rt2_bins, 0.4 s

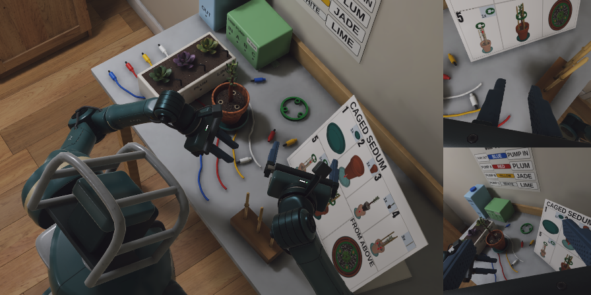R 431 -119 496, 74 54 -40, 55 -83 -11, 110. L 441 99 210, 41 -60 -68, -85 -52 -5, 30. Base. Camera -122 -465 1623, 34 36 -87, 76 -65 2

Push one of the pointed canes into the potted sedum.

0 128 128 128 128 128 128 0 101 82 147 141 136 76 185 128 128 128
